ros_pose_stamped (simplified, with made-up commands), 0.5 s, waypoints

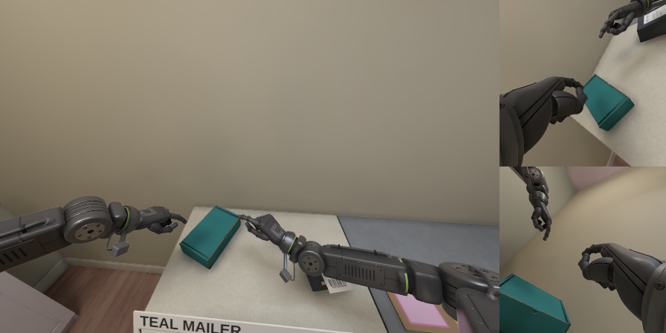R 483 -40 983, 52 68 -51, 35 37 86, 0, tips 27 66 79, 25 92 102, 5 34 54, -8 32 49, -18 32 46. L 465 203 1017, 7 -7 -99, -73 68 -10, 0, tips 27 -65 79, 25 -92 102, 4 -34 53, -8 -31 49, -18 -32 46. Base. Camera 142 -8 1452, 83 -8 -55, -10 -100 0
right_pose: {position: {x: 0.4830, y: -0.0396, z: 0.9833}, orientation: {x: 0.302, y: 0.814, z: 0.474, w: 0.145}}
right_gripper: {position: 0.0000}
right_thumb: {thumb_x: 0.0272, thumb_y: 0.0660, thumb_z: 0.0790}
right_index: {index_x: 0.0247, index_y: 0.0925, index_z: 0.1016}
right_middle: {middle_x: 0.0047, middle_y: 0.0341, middle_z: 0.0536}
right_ring: {ring_x: -0.0081, ring_y: 0.0318, ring_z: 0.0495}
right_little: {little_x: -0.0184, little_y: 0.0317, little_z: 0.0461}
left_pose: {position: {x: 0.4648, y: 0.2032, z: 1.0174}, orientation: {x: -0.398, y: 0.916, z: -0.046, w: 0.020}}
left_gripper: {position: 0.0000}
left_thumb: {thumb_x: 0.0271, thumb_y: -0.0652, thumb_z: 0.0791}
left_index: {index_x: 0.0246, index_y: -0.0920, index_z: 0.1019}
left_middle: {middle_x: 0.0041, middle_y: -0.0337, middle_z: 0.0533}
left_ring: {ring_x: -0.0083, ring_y: -0.0314, ring_z: 0.0492}
left_little: {little_x: -0.0184, little_y: -0.0318, little_z: 0.0456}
base: {forward: 0.0000, left: 0.0000, turn_left: 0.000}

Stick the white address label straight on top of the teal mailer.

right_pose: {position: {x: 0.5199, y: -0.0880, z: 0.9766}, orientation: {x: 0.413, y: 0.763, z: 0.437, w: 0.237}}
right_thumb: {thumb_x: 0.0272, thumb_y: 0.0661, thumb_z: 0.0789}
right_middle: {middle_x: 0.0047, middle_y: 0.0341, middle_z: 0.0535}
right_ring: {ring_x: -0.0081, ring_y: 0.0317, ring_z: 0.0497}
right_little: {little_x: -0.0182, little_y: 0.0317, little_z: 0.0461}
left_pose: {position: {x: 0.4647, y: 0.2030, z: 1.0175}, orientation: {x: -0.398, y: 0.916, z: -0.046, w: 0.020}}
left_thumb: {thumb_x: 0.0270, thumb_y: -0.0652, thumb_z: 0.0791}
left_index: {index_x: 0.0241, index_y: -0.0924, index_z: 0.1015}
left_middle: {middle_x: 0.0041, middle_y: -0.0337, middle_z: 0.0532}
left_ring: {ring_x: -0.0084, ring_y: -0.0315, ring_z: 0.0499}
left_little: {little_x: -0.0182, little_y: -0.0318, little_z: 0.0455}
base: {forward: -0.0003, left: 0.0000, turn_left: 0.000}
